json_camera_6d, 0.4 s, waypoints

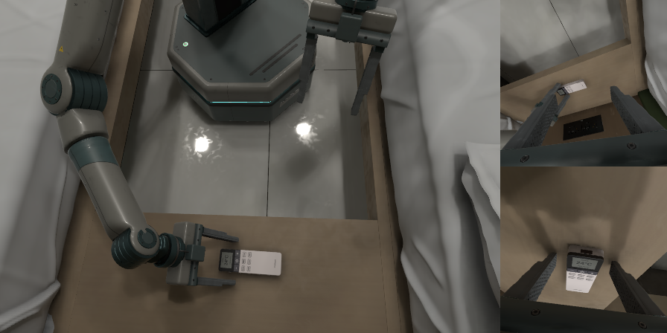R -48 231 807, 66 30 69, 6 -93 35, 90. L 146 -122 613, -10 77 63, 95 26 -17, 90. Camera 849, -7 -36 -93
{"right": {"position": [-0.048, 0.231, 0.807], "rotation": [-0.748, 0.188, 0.637, 0.064, -0.934, 0.351], "gripper": 0.090}, "left": {"position": [0.146, -0.122, 0.613], "rotation": [0.294, -0.578, 0.761, 0.951, 0.260, -0.169], "gripper": 0.090}}

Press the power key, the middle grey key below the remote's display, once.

{"right": {"position": [-0.061, 0.213, 0.762], "rotation": [-0.747, 0.185, 0.638, 0.065, -0.936, 0.347], "gripper": 0.090}, "left": {"position": [0.145, -0.121, 0.613], "rotation": [0.288, -0.584, 0.759, 0.953, 0.253, -0.167], "gripper": 0.090}}
